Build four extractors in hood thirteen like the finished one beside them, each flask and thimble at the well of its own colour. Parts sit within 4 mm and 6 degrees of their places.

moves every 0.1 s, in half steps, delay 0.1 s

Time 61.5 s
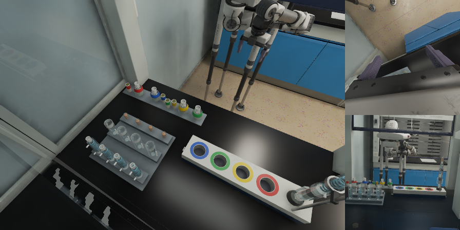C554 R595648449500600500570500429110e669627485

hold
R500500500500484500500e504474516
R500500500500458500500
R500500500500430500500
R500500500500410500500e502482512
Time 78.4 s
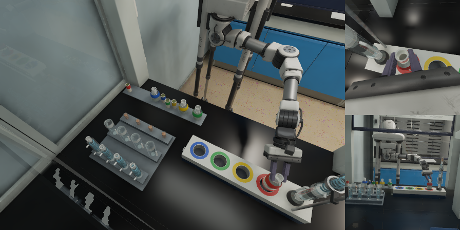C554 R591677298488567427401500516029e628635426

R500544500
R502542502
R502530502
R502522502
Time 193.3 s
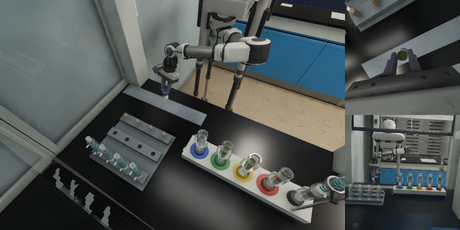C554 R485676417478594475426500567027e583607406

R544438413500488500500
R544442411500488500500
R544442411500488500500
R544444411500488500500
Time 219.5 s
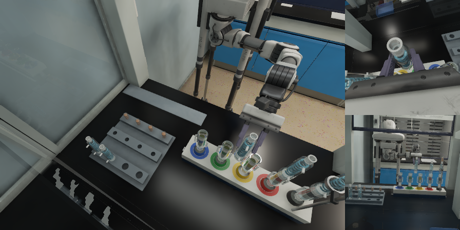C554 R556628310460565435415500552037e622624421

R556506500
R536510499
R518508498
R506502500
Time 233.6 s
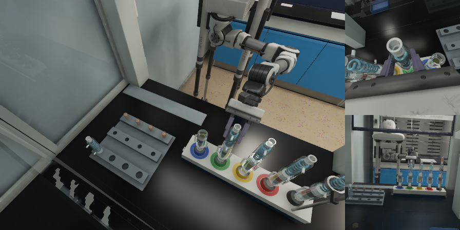C554 R544638323460564434414500552037e625631423

R500504500502500500522
hold
hold
hold
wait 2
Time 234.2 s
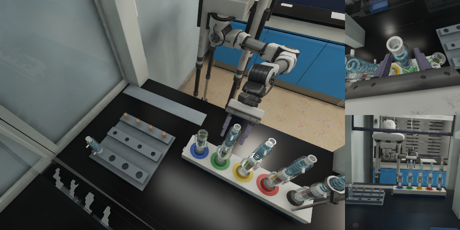C554 R544639323461565435414500552059e625631423

R500498500
hold
hold
hold
R506496510
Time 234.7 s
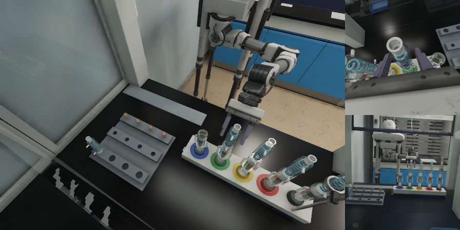C554 R544638323461565435414500552059e625631423

R515492522
R527486543
R530482559
R510488566
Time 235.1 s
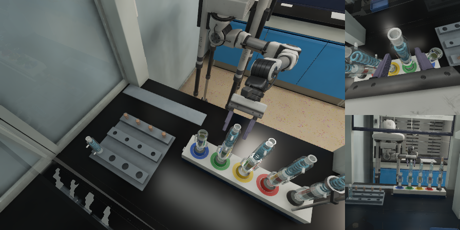C554 R549636331461565435414500552059e631631429

R480502563500502502500
R444518557498502502500
R417528550498502502500
R401532541498502502500
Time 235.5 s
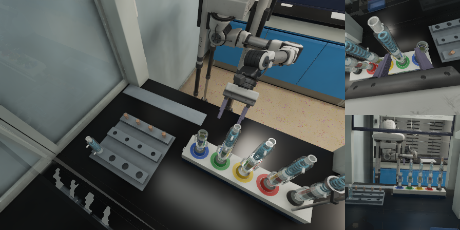C554 R540638343459563434415500552059e632632431

R395534535498502502500
R393534527496502502500
R391534523
R391534521498502502500
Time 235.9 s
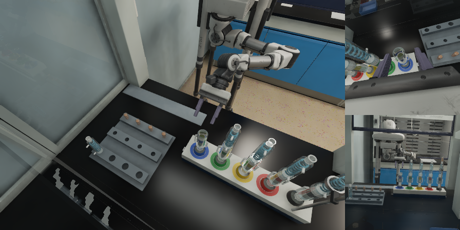C554 R518645349458561433415500553059e623632422

R391534519498504502500
R391534517496504502500
R392534515
R392534513496502502500
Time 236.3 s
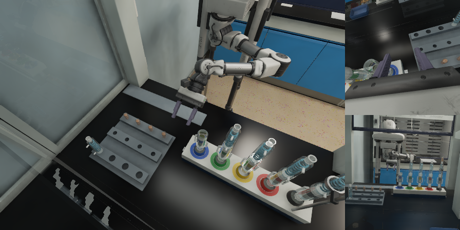C554 R496652353456560433416500555059e608634410

R390532511
R390534511498502502500
R390532511498502502500e403510463
R392534509498502502500e405508471
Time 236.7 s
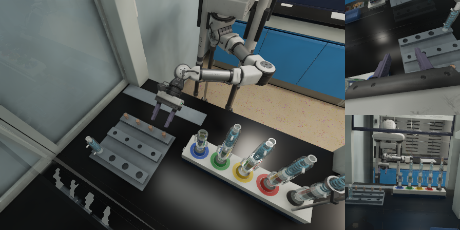C554 R473659355454558433417500556059e589636402

R392532509496502502500
R392532507
R390532507498502502500
R390532505498502502500
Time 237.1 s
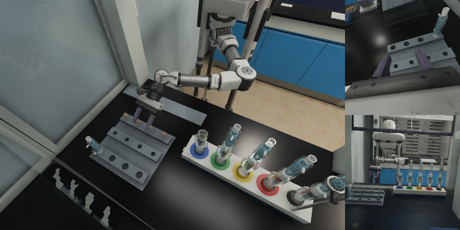C554 R451666357453557432418500557059e568639398

R390534505498502502500
R392532503496502502500
R392532503
R390534501498502502500e395512521
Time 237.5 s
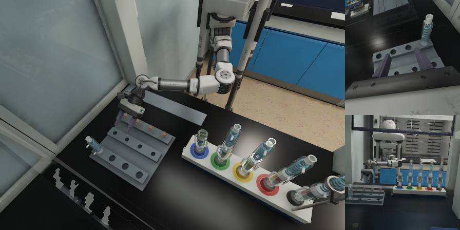C554 R428673358452555432418501558059e547643400

R392534499e395508527
R400532495498500502500
R412530494498500502500
R436522492
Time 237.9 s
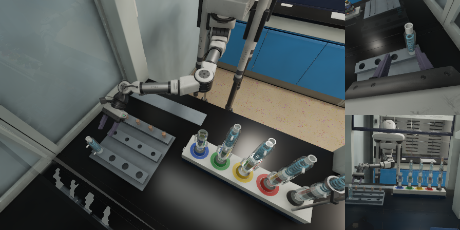C554 R405681357452554431419501558059e526645406

R460516491
R484508494
hold
hold
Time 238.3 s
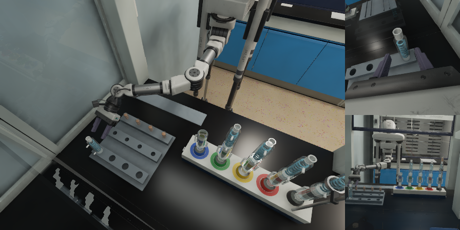C554 R402682357451554431419501558059e520646409

hold
hold
R494506492
R488512484
R481520471
